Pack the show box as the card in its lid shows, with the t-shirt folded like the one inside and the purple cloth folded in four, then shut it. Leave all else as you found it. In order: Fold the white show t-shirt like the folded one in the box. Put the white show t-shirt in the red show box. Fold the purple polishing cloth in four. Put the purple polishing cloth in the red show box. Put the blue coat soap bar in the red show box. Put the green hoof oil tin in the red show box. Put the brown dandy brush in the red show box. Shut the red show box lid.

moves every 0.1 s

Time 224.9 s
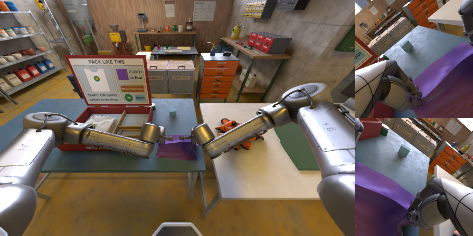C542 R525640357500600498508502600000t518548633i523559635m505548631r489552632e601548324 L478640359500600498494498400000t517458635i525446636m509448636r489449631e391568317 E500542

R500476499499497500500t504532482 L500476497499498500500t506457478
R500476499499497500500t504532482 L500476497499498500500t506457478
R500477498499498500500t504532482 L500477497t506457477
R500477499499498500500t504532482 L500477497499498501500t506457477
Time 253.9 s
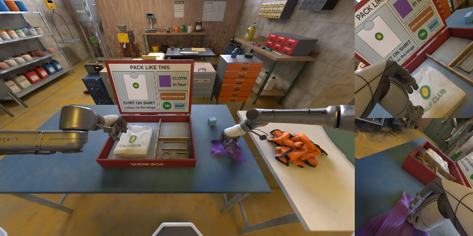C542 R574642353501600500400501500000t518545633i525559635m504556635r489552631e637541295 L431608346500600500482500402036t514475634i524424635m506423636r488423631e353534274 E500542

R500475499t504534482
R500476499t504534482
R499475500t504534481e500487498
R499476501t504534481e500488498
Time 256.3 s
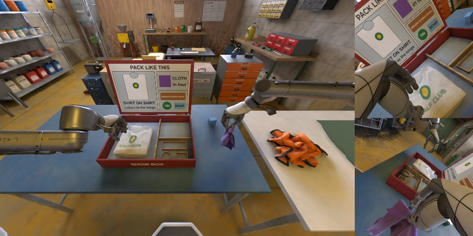C542 R570610359500600500400500501000t518545633i525559635m504556635r489552631e636527293 L431608346500600500482500402036t514475634i524424635m506423636r488423631e353534274 E500542

Rt504534481
Rt504534481
Rt504534482
Rt504534482
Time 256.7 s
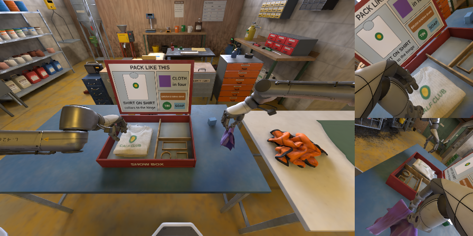C542 R570610359500600500400500501000t518545633i525559635m504556635r489552631e636527293 L431608346500600500482500402036t514475634i524424635m506423636r488423631e353534274 E500542

Rt504534481
Rt504534481
Rt504534481
Rt504534481
R498499503t504534482
R494499510t504534482
R488499518t504534481
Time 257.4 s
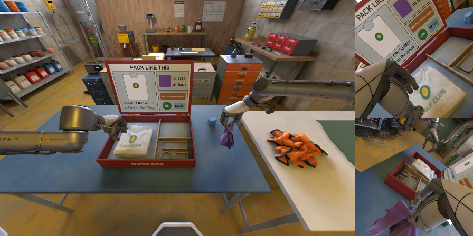C542 R568610362500600500400500501000t518545633i525559635m504556635r489552631e635527295 L431608346500600500482500402036t514475634i524424635m506423636r488423631e353534274 E500542

R483499526t504534481e480505526
R480500529t504534481e476505529
R479500529t504534481
R478500527t504534482
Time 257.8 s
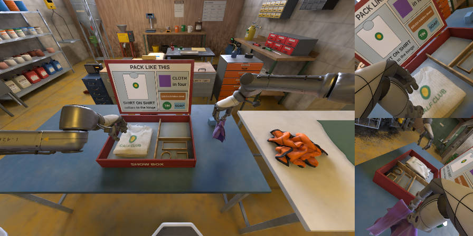C542 R560610374500600499400500500000t518545633i525559635m504556635r489552631e627529305 L431608346500600500482500402036t514475634i524424635m506423636r488423631e353534274 E500542

R478501526t504534482
R477502524501500499500t504534481
R476502523t504534481
R474503522501500498500t504534481e469505523
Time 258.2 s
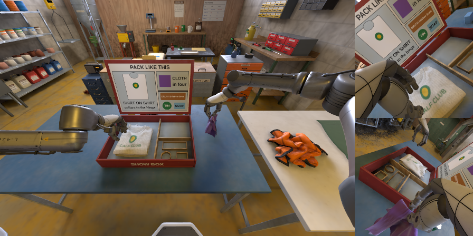C542 R552611384501600499400501500000t518545633i525559635m504556635r489552631e617533315 L431608346500600500482500402036t514475634i524424635m506423636r488423631e353534274 E500542

R474505521501500497500t504534481e466503523
R472507520501500496500t504534481
R472509519501500496500t504534482
R473510516501500496500t504534482
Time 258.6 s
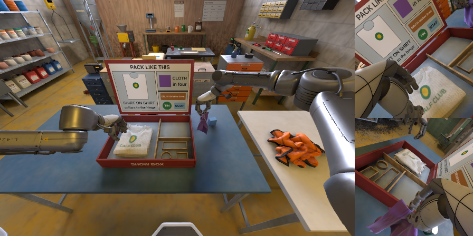C542 R539615394506600499400506500000t518545633i525559635m504556635r489552631e603535324 L431608346500600500482500402036t514475634i524424635m506423636r488423631e353534274 E500542

R479508511501500497500t504534481
R484507507501500497500t504534481
R488507502501501497500t504534481
R488508499501500496500t504534481
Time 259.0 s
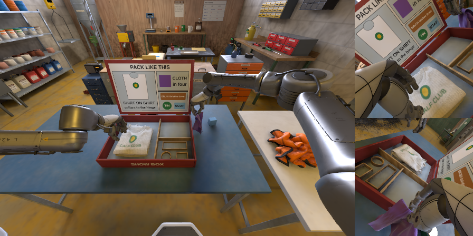C542 R532618397511599500401511501000t518545633i525559635m504556635r489552631e594538328 L431608345500600500482500402036t514475634i524424635m506423636r488423631e353534273 E500542

R485510498500500495500t504534481
R483511499500500494500t504534482e475502508
R482512499501500494500t504534482e474502509
R482512499501500494500t504534481e475503506
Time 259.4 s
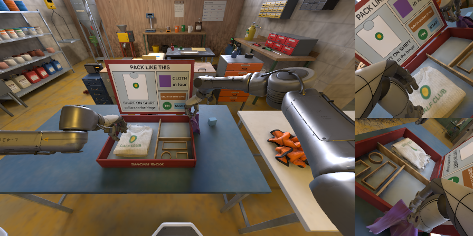C542 R526623397518598500402518500000t518545633i525559635m504556635r489552631e586538331 L431608345500600500482500402036t514475634i524424635m506423636r488423631e353534274 E500542

R482513498500500495500t504534481e475508506
R482512498500500496500t504534481e476509505
R483512499501500497500t504534481e477509505
R483513499501500497500t504534481e476510505
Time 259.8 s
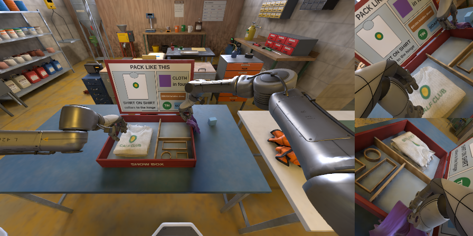C542 R518629397525597500403525501000t518545633i525559635m504556635r489552631e577540333 L431608345500600500482500402036t514475634i524424635m506423636r488423631e353534274 E500542

R483511499501500497500t504534481
R483513498500500498500t504534481
R484514498t504534481
R484514499t504534482
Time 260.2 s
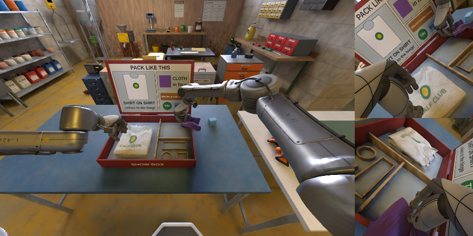C542 R511635397528596499404528501000t518545633i525559635m504556635r489552631e568545334 L431609345500600500482500402036t514475634i524424635m506423636r488423631e354534274 E500542

R485514499t504534481
R485514498t504534481
R484512498t504534481
R483512498t504534481
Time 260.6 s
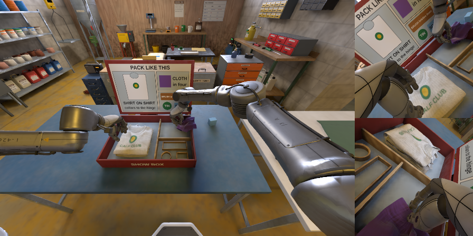C542 R504641397528596499404528501000t518545633i525559635m504556635r489552631e561550334 L431609345500600500482500402036t514475634i524424635m506423636r488423631e354534274 E500542

R483512499501500502500t504534481
R483511499t504534481
R482510499500500502500t504534481e475514496
R481508498500500503500t504534481
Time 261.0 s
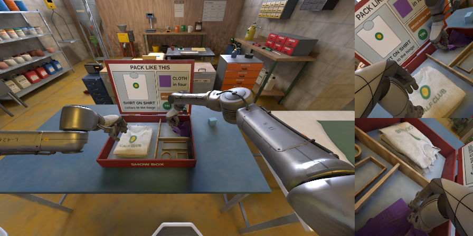C542 R497646397525597499403525501000t518545633i525559635m504556635r489552631e553556333 L431608345500600500482500402036t514475634i524424635m506423636r488423631e354534274 E500542

R481506498501500503500t504534481
R482505498501500504500t504534481
R480504498500500504500t504534481
R482503499500500504500t504534481
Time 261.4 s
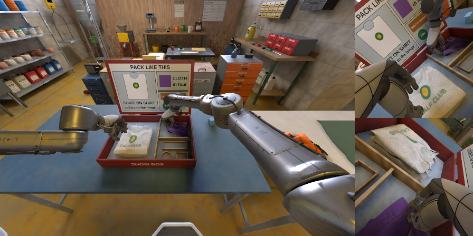C542 R487649397520598499402520501000t518545633i525559635m504556635r489552631e546560332 L431608345500600500482500402036t514475634i524424635m506423636r488423631e354534274 E500542

R486502498t504534481
R492501498501500502500t504534481
Rt504534482
Rt504534482
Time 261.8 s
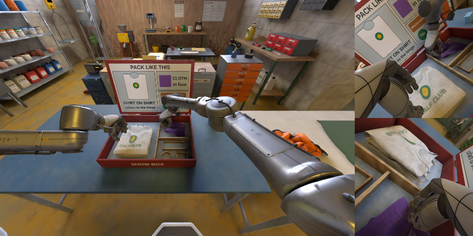C542 R484649397517598500402517501000t518545633i525559635m504556635r489552631e542563331 L431608346500600500482500402036t514475634i524424635m506423636r488423631e354534274 E500542

R501499497t504534482
Rt504534482
Rt504534482
Rt504531483i497482491m502489494r500501500
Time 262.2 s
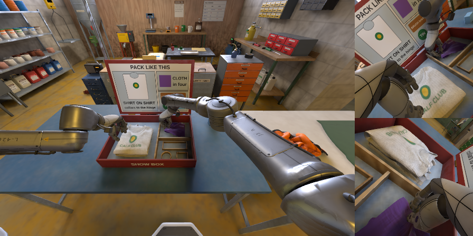C542 R484649397517598500402517501000t518545633i525559635m504556635r489552631e542563331 L431608346500600500482500402036t514475634i524424635m506423636r488423631e354534274 E500542

R500498498500500501500t501515493i498493496m502498497r500508501
R500497498500500502500t498494500i499507500m501511501r500517500
R499496497500500503500t497485501i498514501m501512500r500514500
R498495497500499503500t497482502i499514501m501513500r500508499
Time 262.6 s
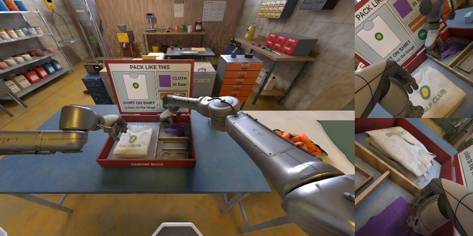C542 R484649398515599500401515501012t516536633i526568635m506560634r488568632e544563331 L431608345500600500482500402036t514475634i524424635m506423636r488423631e353534274 E500542

R496495497500499503500i499508500m501514500r500506500
R495495496500500503500t499496500i499502500m501518501
R497496496500500502500m501518502
R497496496500499502500t500501500m501519503
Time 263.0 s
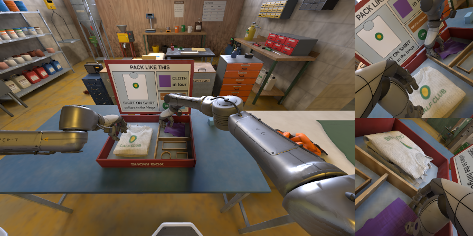C542 R483647398510599500401510501025t515528634i525573635m506568633r488572632e546563332 L431608346500600500482500402036t514475634i524424635m506423636r488423631e353534274 E500542

R496497496500499502500m501517503
R495495496m501517503
R494490496500500502500e497495501
R494483496500500503500m501516503
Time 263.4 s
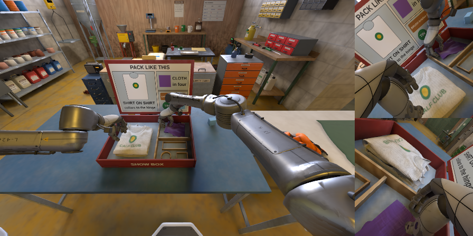C542 R482645398506600500400506501028t515529634i525573635m507573634r488572632e549561332 L431608346500600500482500402036t514475634i524424635m506423636r488423631e353534274 E500542

R495477496500500503500m501514503
R498474497500501503500m501512503
R503474497500502502500m499496501
R507474496500502502500m499489499
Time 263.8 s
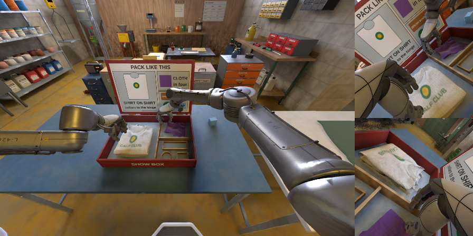C542 R482635397503600500400503503032t515529634i525573635m507582637r488572632e556555334 L431608345500600500482500402036t514475634i524424635m506423636r488423631e354534274 E500542

R509474496500503502500m499488498e516480502
R510475495500503502500
R511474495500503501500
R512478494499503501500m500499500
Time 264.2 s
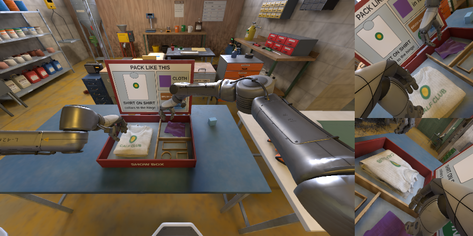C542 R486625395501600501400501508028t515529634i525573635m507573635r488572632e564545334 L431609345500600500482500402036t514475634i524424635m506423636r488423631e354534274 E500542

R511481495
R508488496500501501500
R504494498
hold
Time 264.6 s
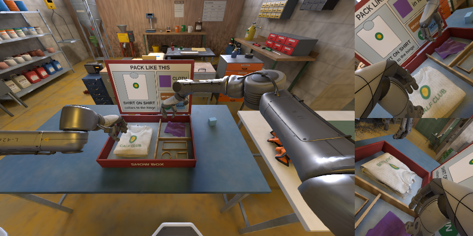C542 R488621395500600500400500509027t515529634i525573635m507572635r488572632e569541334 L431608346500600500482500402036t514475634i524424635m506423636r488423631e353534274 E500542

hold
R510498500500502500500t499497500i500503500m500504500r500504500
R520497501500504499500t499493500i500507500m500507500r500508500e510495499
R530496502500506499500t498490500i500510500m500510500r500510500e518492497
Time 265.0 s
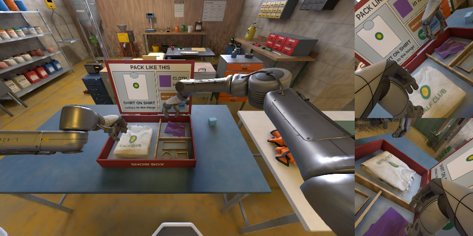C542 R493621395501600500401501513037t514524634i525577635m507577635r488578632e572539333 L431608345500600500482500402036t514475634i524424635m506423636r488423631e354534274 E500542

R535496503499507499500t498490500i500511500m500511500r500511500e520492496
R538497504499507499500t498490500i500510500m500510500r500510500e521495496
R537498504500507499500t499494500i500506500e522496495
R537499504500507499500e519496496
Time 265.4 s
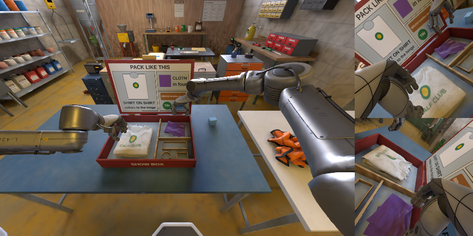C542 R508620397502600500403502523059t512514634i525588635m507589635r488589632e582535331 L431608345500600500482500402036t514475634i524424635m506423636r488423631e354534274 E500542

R537498505500507499500
R537498506500508499500
R537499506499510498500
R537500506499511498500
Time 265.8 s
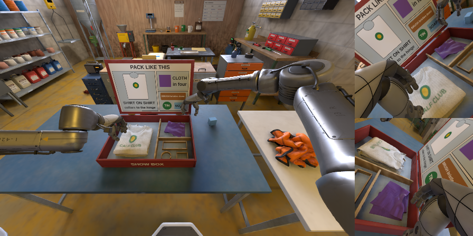C542 R523619400504600498407504535059t512513634i525589635m507589635r488590632e591532329 L431608345500600500482500402036t514475634i524424635m506423636r488423631e353534274 E500542

R536501507499512498500e511494495
R536502507499513498500e509494496
R536503508499513498500e508496496
R536504508499513498500e506497497
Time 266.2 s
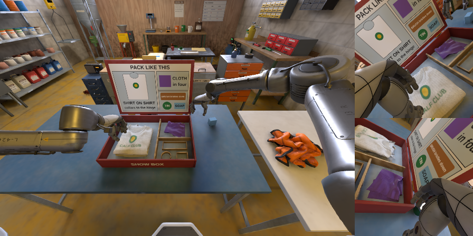C542 R538621404506600496415507552059t512513634i525589635m507589635r488590632e596530326 L431608346500600500482500402036t514475634i524424635m506423636r488423631e353534274 E500542

R536504510499513498500
R536505510500513498500
R534507510500513498500
R528505508500511499500
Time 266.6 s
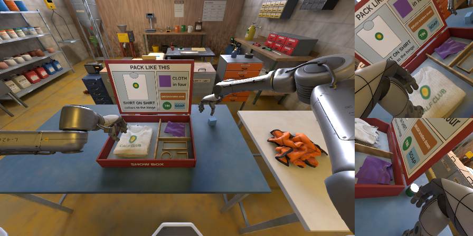C542 R553624408507600493426510567059t512513634i525589635m507589635r488590632e599529325 L431608346500600500482500402036t514475634i524424635m506423636r488423631e353534274 E500542

R521503505499508499500
R511501502500504499500
hold
R500499499
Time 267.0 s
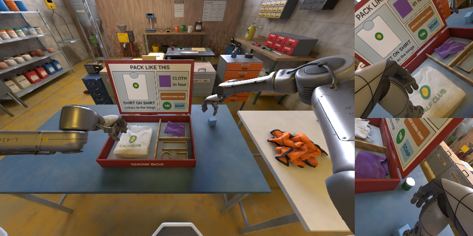C542 R557625409507599493430510571059t512513634i525589635m507589635r488590632e600529324 L431608345500600500482500402036t514475634i524424635m506423636r488423631e353534274 E500542

hold
hold
R503500500500503500500e494500503
R506500502500506500500
R507500503500508500500
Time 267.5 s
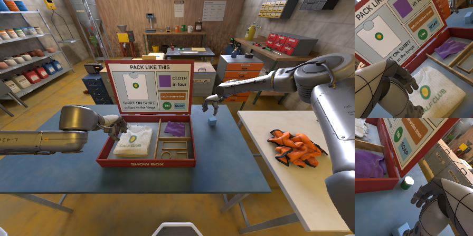C542 R558625410507599492433511573059t512513634i525589635m507589635r488590632e598528325 L431608345500600500482500402036t514475634i524424635m506423636r488423631e353534274 E500542

R508503503499510500500
R509505504499511499500
R509506504500512499500
R508507503500511499500
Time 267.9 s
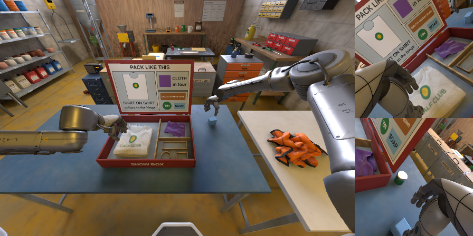C542 R561626412506599490443512582059t512513634i525589635m507589635r488590632e595526326 L431608345500600500482500402036t514475634i524424635m506423636r488423631e353534274 E500542

R507508502499511500500
R506509502499511500500
R506511502500512499500
R505512501500511499500e474499508
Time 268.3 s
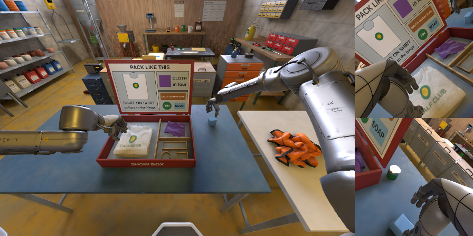C542 R563630413505599488458513590059t512513634i525589635m507589635r488590632e590525328 L431608345500600500482500402036t514475634i524424635m506423636r488423631e353534274 E500542

R504513500500511499500e475502508
R504515499500511499500e475505508
R504518498500511499500
R503520499500510500500
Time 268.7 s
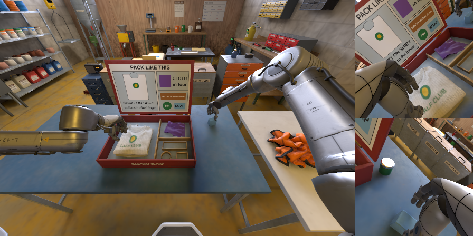C542 R565638414503599486475514596059t512513634i525589635m507589635r488590632e579526331 L431608345500600500482500402036t514475634i524424635m506423636r488423631e353534274 E500542

R502523499500507500500e490521505
R501521498500504500500e501522503
R501517498e503519501
R501508498501500500500e500512502
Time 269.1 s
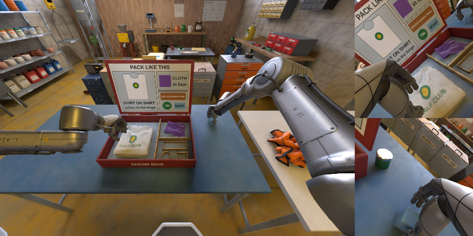C542 R566646414502599486482515597059t512513634i525589635m507589635r488590632e576532332 L431608345500600500482500402036t514475634i524424635m506423636r488423631e353534273 E500542

Re501507501
hold
R500499498
hold
hold
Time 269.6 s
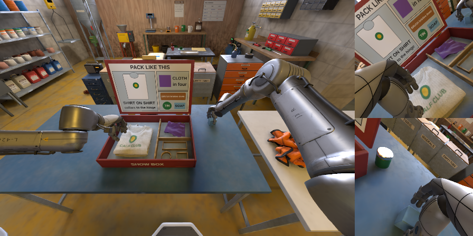C542 R566647414503599486482514597059t512513634i525589635m507589635r488590632e576532332 L431608345500600500482500402036t514475634i524424635m506423636r488423631e353534273 E500542

hold
R501499497
Re506504499
hold
hold
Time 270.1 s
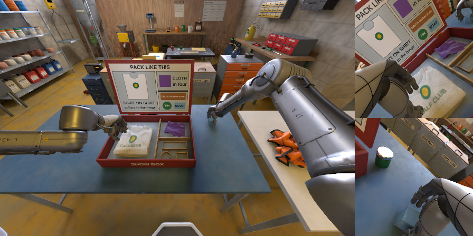C542 R566647414503599486482514597059t512513634i525589635m507589635r488590632e577532332 L431608345500600500482500402036t514475634i524424635m506423636r488423631e353534274 E500542

hold
R500499497t501505500i500496500m500497500r500497500e506504499
R501500496t501507500i500495500m500495500r500495500e506504499
R501500496i500495500m500495500r500495500e506504499
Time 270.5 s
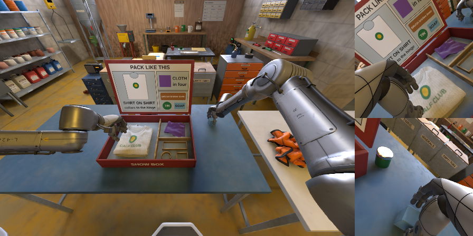C542 R566647414503599486482514597055t513516634i525587635m507588635r488588632e578533332 L431608345500600500482500402036t514475634i524424635m506423636r488423631e353534274 E500542

R500500496t500500499i500495500m500495500r500495500e505505500
Rt500498500i500495500m500495500r500495500
Ri500495500m500495500r500494500
Rt500499500i500495500m500495500r500494500
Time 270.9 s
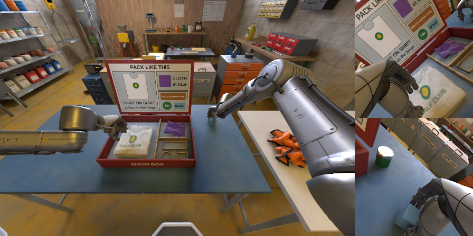C542 R566647413503599486482514597047t513517634i525580635m507581635r488582632e578533332 L431608345500600500482500402036t514475634i524424635m506423636r488423631e353534274 E500542

Ri500495500m500495500r500494500
Ri500495500m500495500r500494500
Ri500495500m500495500r500494500
Ri500495500m500495500r500494500
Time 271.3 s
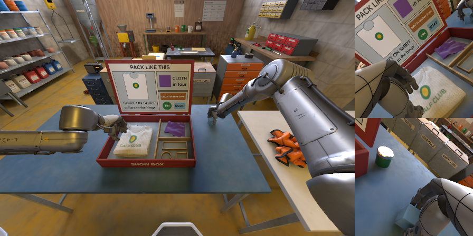C542 R566647413503599486482514597040t513517634i525573635m506574635r489573632e578533332 L431608345500600500482500402036t514475634i524424635m506423636r488423631e353534274 E500542

Ri500495500m500495500r500494500
Ri500495500m500495500r500494500
Ri500495500m500495500r500494500
Ri500495500m500495500r500500499
